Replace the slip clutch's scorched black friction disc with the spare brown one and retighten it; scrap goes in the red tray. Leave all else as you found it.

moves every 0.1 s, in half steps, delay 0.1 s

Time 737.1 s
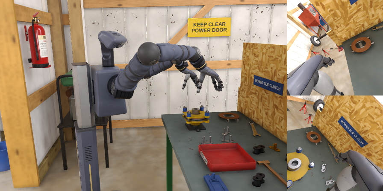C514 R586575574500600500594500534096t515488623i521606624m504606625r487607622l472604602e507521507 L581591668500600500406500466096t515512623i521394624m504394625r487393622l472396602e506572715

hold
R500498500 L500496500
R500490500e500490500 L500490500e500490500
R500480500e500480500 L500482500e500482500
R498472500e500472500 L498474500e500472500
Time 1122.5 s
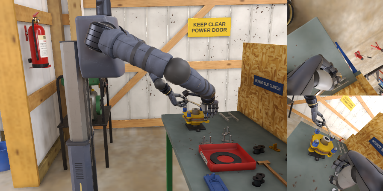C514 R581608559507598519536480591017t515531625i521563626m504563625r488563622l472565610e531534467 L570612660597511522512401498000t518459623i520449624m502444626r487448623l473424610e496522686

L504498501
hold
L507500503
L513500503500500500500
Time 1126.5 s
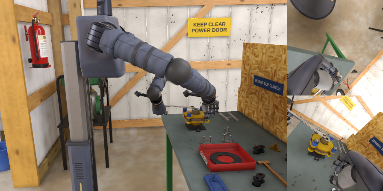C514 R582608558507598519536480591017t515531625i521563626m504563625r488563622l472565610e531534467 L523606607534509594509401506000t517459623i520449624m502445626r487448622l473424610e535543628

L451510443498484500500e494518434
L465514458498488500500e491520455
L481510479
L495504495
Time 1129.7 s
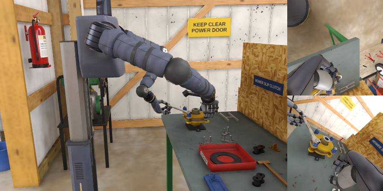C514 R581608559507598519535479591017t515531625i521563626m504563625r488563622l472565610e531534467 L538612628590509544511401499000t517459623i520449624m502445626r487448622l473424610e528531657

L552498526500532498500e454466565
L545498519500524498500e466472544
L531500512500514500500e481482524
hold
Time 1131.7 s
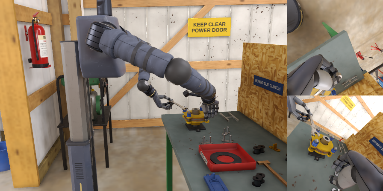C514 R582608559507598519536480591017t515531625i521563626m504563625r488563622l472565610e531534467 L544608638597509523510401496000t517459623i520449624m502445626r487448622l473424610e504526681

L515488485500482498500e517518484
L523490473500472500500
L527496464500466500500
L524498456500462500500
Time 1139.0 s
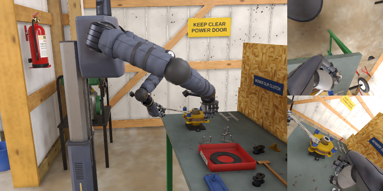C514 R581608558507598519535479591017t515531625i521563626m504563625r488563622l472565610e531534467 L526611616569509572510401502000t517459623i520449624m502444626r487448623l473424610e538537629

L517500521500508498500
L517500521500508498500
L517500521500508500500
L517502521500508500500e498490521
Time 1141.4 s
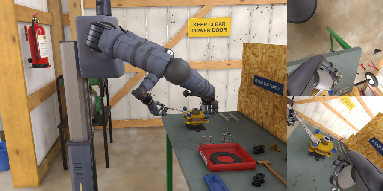C514 R581608558507598519535479591017t515531625i521563626m504563625r488563622l472565610e531534467 L530612621579509561511401501000t517459623i520449624m502445626r487448623l473424610e537535636

L518500519500508500500e494492528
L520500518500508498500e492494528
L520500518500508498500e492492528
L520500518500508498500e492490530
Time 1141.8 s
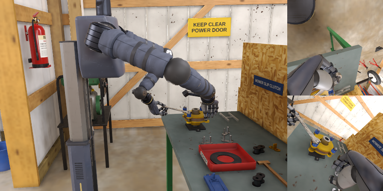C514 R581608558507598519535479591017t515531625i521563626m504563625r488563622l472565610e531534467 L531612622582509557511401500000t518459623i520449624m502445626r487448623l473424610e535535640

L520500518500508500500e492490528
L522500518500508500500e492490528
L522500518500508498500e492490528
L522500518500508498500e491490526
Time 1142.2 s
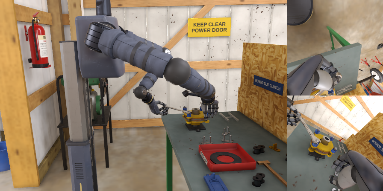C514 R581608558507598519535479591017t515531625i521563626m504563625r488563622l472565610e531534467 L532612624584509553511401500000t518459623i520449624m502445626r487448623l473424610e533534645

L522500516500508500500e491488526
L524500515500508500500e489488527
L524500515500508498500e490488529
L524500515500508498500e490488529
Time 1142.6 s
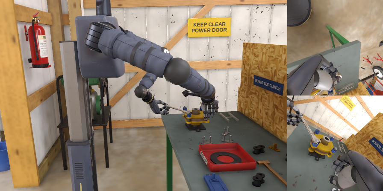C514 R581608558507598519535479591017t515531625i521563626m504563625r488563622l472565610e531534467 L535612626587509548511401499000t518459623i520449624m502445626r487448623l473424610e531534650

L524500515500508498500e491488524
L524500515500508498500e491486524
L526500515500508500500e491486524
L526500515500508500500e489486525
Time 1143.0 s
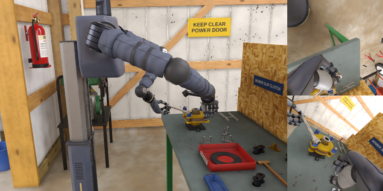C514 R581608558507598519535479591017t515531625i521563626m504563625r488563622l472565610e531534467 L537612627590509543510401498000t518459623i520449624m502445626r487448623l473424610e529533654

L525500513500508498500e489486527
L525500513500508498500e490488520
L528500515500508498500e490486522
L530500514500508498500e489484525
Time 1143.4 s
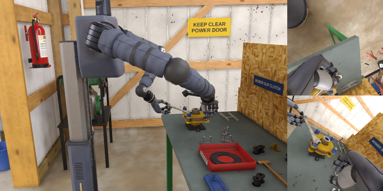C514 R581608558507598519535479591017t515531625i521563626m504563625r488563622l472565610e531534467 L538612628592509538510401498000t518459623i520449624m502445626r487448623l473424610e527532658

L528500515500508498500e490484522
L527500513500508498500e490486520
L529500512500508500500e490484520
L529498512500508500500e490484520
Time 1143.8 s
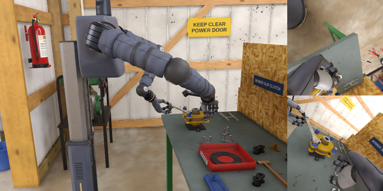C514 R581608558507598519535479591017t515531625i521563626m504563625r488563622l472565610e531534467 L540612630594508533510401497000t518459623i520449624m502445626r487448623l473424610e524530662

L529498512500508498500e490484520
L531500512500508498500e490486519
L533500511500508498500e490484519
L533500513500508498500e490484519
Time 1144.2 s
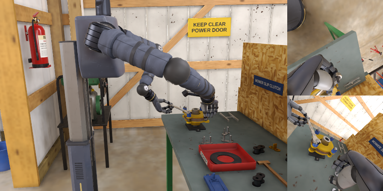C514 R581608558507598519535479591017t515531625i521563626m504563625r488563622l472565610e531534467 L542612631596509528510401497000t518459623i520449624m502445626r487448623l473424610e522529665

L533498511500508498500e489486517
L531498512500508498500e491484516
L531498510500508498500e491484516
L531498510500508500500e491484514
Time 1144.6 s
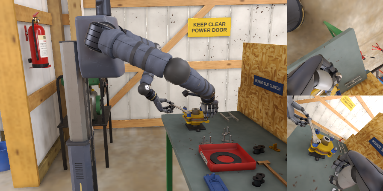C514 R581608559507598519535479591017t515531625i521563626m504563625r488563622l472565610e531534467 L545612632597509523510401496000t518459623i520449624m502445626r487448623l473424610e520527668

L533498510500508498500e493484514
L535500509500508498500e491486514
L533500510500508498500e491486514
Le496488509
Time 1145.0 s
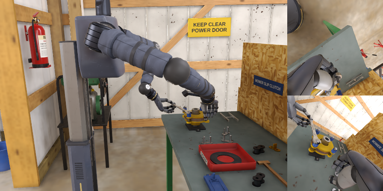C514 R581608559507598519535479591017t515531625i521563626m504563625r488563622l472565610e531534467 L547612633598509517510401496000t518459623i520449624m502445626r487448623l473424610e518526671

hold
hold
L514498499500494498500
L505498497500488498500e494516499
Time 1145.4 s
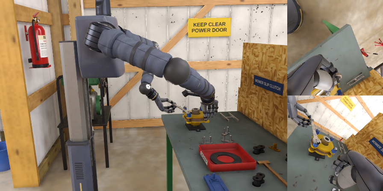C514 R581608558507598519535479591017t515531625i521563626m504563625r488563622l472565610e531534467 L547612633598509516509401496000t518459623i520449624m502445626r487448623l473424610e517525672

L497500496500488500500
L492500500500490500500e489516504
L486498511e472510520
L480494523e456502534
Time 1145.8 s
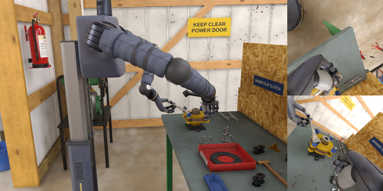C514 R582608559507598519536480591017t515531625i521563626m504563625r488563622l472565610e531534467 L546612633597508524509401496000t517459623i520449624m502445626r487448622l473424610e516529672

L477484529e449494539
L481476528498498500500e451486539
R499500504 L491482514e468490525
R500500500
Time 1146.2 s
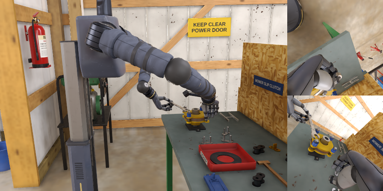C514 R581608559507598519536480591017t515531625i521563626m504563625r488563622l472565610e531534467 L542609638596509525510401496000t517459623i520449624m502445626r487448622l473424610e506528679

hold
hold
L500498500
hold
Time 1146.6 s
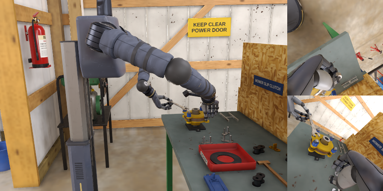C514 R582608559507598519535480591017t515531625i521563626m504563625r488563622l472565610e531534467 L542608638596509525510401496000t517459623i520449624m502445626r487448622l473424610e505528680

L504496497500496498500
L512490487500488498500e502518491
L521488475500478498500e514530479
L528494466500468498500
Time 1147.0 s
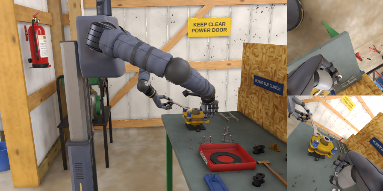C514 R581608559507598519535480591017t515531625i521563626m504563625r488563622l472565610e531534467 L543607638596508527509400497000t517459623i520449624m502445626r487448622l473424610e505529679

L526498458498464500500
L521498453498464500500
L510498449500464500500
L495500446500462500500
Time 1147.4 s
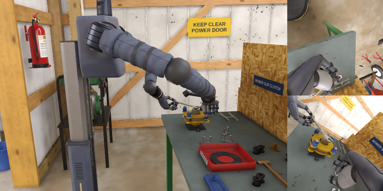C514 R581608559507598519536480591017t515531625i521563626m504563625r488563622l472565610e531534467 L548606629585508552510400499000t517459623i520449624m502445626r487448622l473424610e514538668

L480500443498462498500
L467500438498464498500e529542422
L454500434498464500500e567500398
L441498433500464500500e588464375
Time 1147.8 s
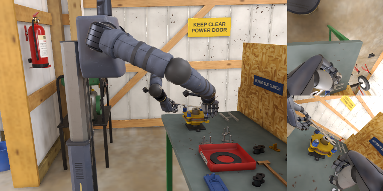C514 R581608559507598519536480591017t515531625i521563626m504563625r488563622l472565610e531534467 L544606618567509574510401503000t517459623i520449624m502445626r487448622l473424610e521549652

L434496436502464498500e572462375
L423498436500464498500e544480387
L418500439500464500500e522496401
L419500443500466500500e507506417
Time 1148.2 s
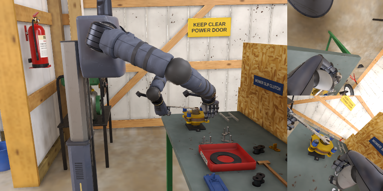C514 R582608559507598519536480591017t515531625i521563626m504563625r488563622l472565610e531534467 L528606604545508589509400505000t517459623i520449624m502445626r487448622l473424610e535543626

L429506452498472498500e495516436
L445514462498480498500e487524458
L466516476500488500500e487522476
L486508491500494500500
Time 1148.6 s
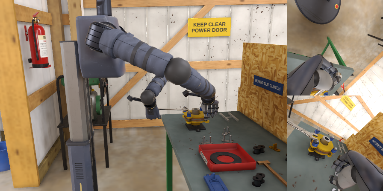C514 R581608559507598519535480591017t515531625i521563626m504563625r488563622l472565610e531534467 L514607594527508596507400506000t517459623i520449624m502445626r487448622l473424610e535546611

hold
L500500502
hold
hold
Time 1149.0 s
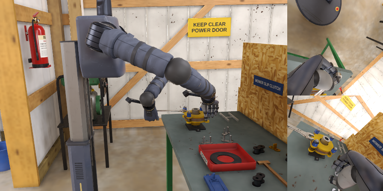C514 R581608559507598519535480591017t515531625i521563626m504563625r488563622l472565610e531534467 L510608592523508597507400507000t517459623i520449624m502445626r487448622l473424610e534548610

L509512502
L517522503
L521516504
L523504503
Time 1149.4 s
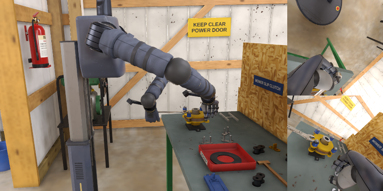C514 R581608559507598519536480591017t515531625i521563626m504563625r488563622l472565610e531534467 L512611592523508597507400506000t517459623i520449624m502445626r487448622l473424610e534548610

L523500503
L519500504
L513500501
hold
